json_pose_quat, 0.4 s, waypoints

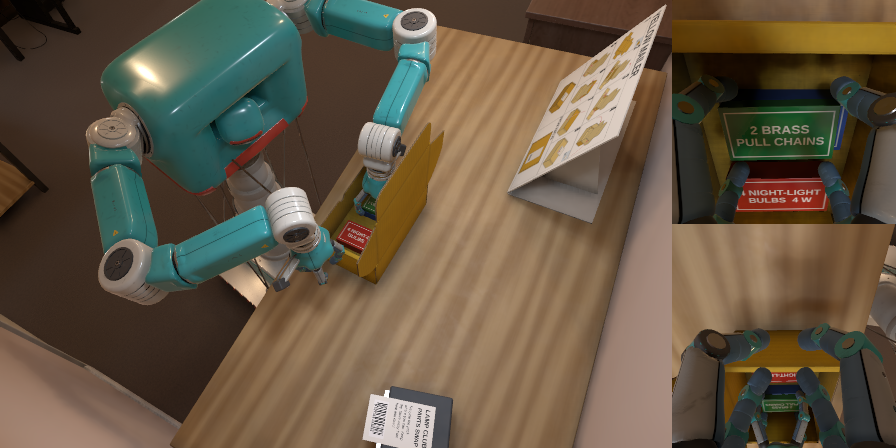R 512 -173 136, -3 15 -99, -81 58 11, 34, tips 0 -24 123, 23 0 123, 0 23 123, -24 0 123. L 482 58 42, 1 0 -100, 58 82 0, 92, tips 0 52 123, 52 0 123, 0 -52 123, -52 0 123. Base. Camera 890 -416 939, -43 34 -83, 75 66 -12
{"right": {"position": [0.512, -0.173, 0.136], "rotation": [0.021, -0.453, 0.888, 0.071], "gripper": 0.034, "thumb": [0.000, -0.024, 0.123], "index": [0.023, 0.000, 0.123], "middle": [0.000, 0.023, 0.123], "ring": [-0.024, 0.000, 0.123]}, "left": {"position": [0.482, 0.058, 0.042], "rotation": [0.003, 0.303, 0.953, 0.001], "gripper": 0.092, "thumb": [0.000, 0.052, 0.123], "index": [0.052, 0.000, 0.123], "middle": [0.000, -0.052, 0.123], "ring": [-0.052, 0.000, 0.123]}, "base": [0.000, 0.000, 0.000]}

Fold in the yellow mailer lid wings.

{"right": {"position": [0.512, -0.173, 0.138], "rotation": [0.021, -0.453, 0.889, 0.071], "middle": [0.000, 0.024, 0.123]}, "left": {"position": [0.483, 0.058, 0.078], "gripper": 0.091, "ring": [-0.053, 0.000, 0.123]}}
